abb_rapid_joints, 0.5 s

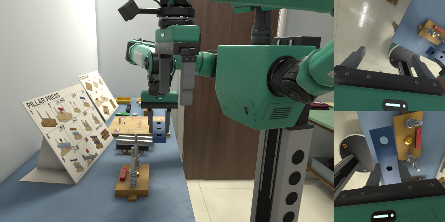R joints 99 6 -94 97 -81 87 17, 483 98 180, -1 -2 -100, 96 -28 0, 40. L joints 136 58 -119 100 114 -97 37, 539 376 348, 0 0 -100, 0 -100 0, 110. Torso joints 628. Base. Camera 707 828 431, -31 -92 -24, -95 32 2
T_ROB_R: MoveAbsJ [99.3,5.6,-93.6,96.9,-80.9,87.3,16.8], vmax, fine, tool0;
T_ROB_R: g_MoveTo 39.8;
T_ROB_L: MoveAbsJ [136.3,58.4,-119.4,100.4,114.3,-97.2,37.5], vmax, fine, tool0;
T_ROB_L: g_MoveTo 110.0;
Set_torso [628.1];
Set_base [0.0,0.0,0.0];

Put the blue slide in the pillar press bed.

T_ROB_R: MoveAbsJ [98.5,2.2,-93.9,87.8,-81.5,87.7,11.2], vmax, fine, tool0;
T_ROB_R: g_MoveTo 29.7;
T_ROB_L: MoveAbsJ [136.4,58.4,-119.3,100.5,114.3,-97.2,37.6], vmax, fine, tool0;
